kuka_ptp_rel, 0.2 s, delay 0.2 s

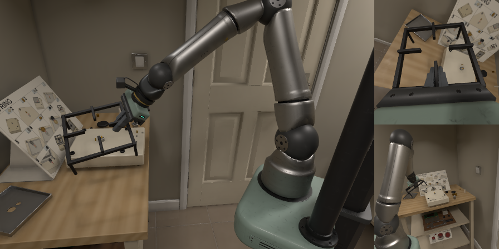R joints 38 23 67 121 114 -16 16, 550 198 222, 58 31 -75, 77 -53 37, 8. Torso joints 550. Base. Camera 25 686 582, 43 -78 -45, -87 -50 4

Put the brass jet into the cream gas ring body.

PTP_REL {A1 -0.78, A2 -2.03, A3 -6.53, A4 -0.15, A5 -8.28, A6 2.14, A7 2.78}
GRIP(0.0)
